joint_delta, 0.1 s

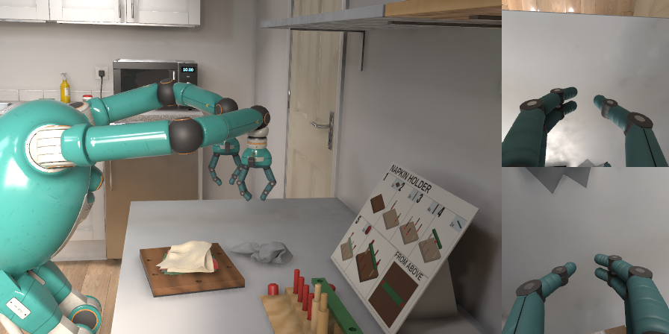R joints 120 45 -77 65 96 -93 -113, 633 -113 106, 1 -1 -100, -94 35 -1, 26, tips 0 -22 145, 12 21 146, -12 21 147. L joints 131 48 -92 82 -72 83 58, 566 68 109, 0 1 -100, 100 -3 0, 24, tips 0 21 145, 12 -20 146, -12 -20 146. Torso joints 358. Base. Camera 305 -1717 559, 19 96 -22, 98 -18 3

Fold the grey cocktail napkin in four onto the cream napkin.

R500500500500500500500501t500500500i500501500m500500500 L500500500500500500500499t500500500i500499501m500500501 B500468500
